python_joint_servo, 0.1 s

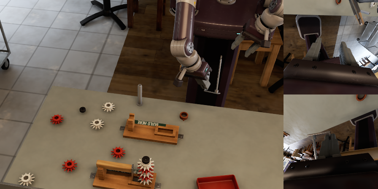R joints -2 40 8 89 -147 -58 6, 474 -74 1081, -18 46 -87, -48 -81 -33, 3. L joints -10 3 25 101 -151 -59 -14, 372 42 1187, -13 -40 -91, -9 -91 41, 50. Torso joints 826. Base. Camera 1476 -172 2001, -70 -10 -71, -15 99 1
right.servo_j([-0.027, 0.699, 0.135, 1.561, -2.563, -1.017, 0.109])
right.gripper.move(0.003)
left.servo_j([-0.169, 0.048, 0.430, 1.768, -2.637, -1.026, -0.246])
left.gripper.move(0.050)
torso.move(0.826)
base.move(0.000, 0.000, 0.000)

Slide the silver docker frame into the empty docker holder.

right.servo_j([-0.027, 0.700, 0.134, 1.559, -2.566, -1.020, 0.113])
right.gripper.move(0.000)
left.servo_j([-0.175, 0.047, 0.430, 1.765, -2.640, -1.023, -0.272])
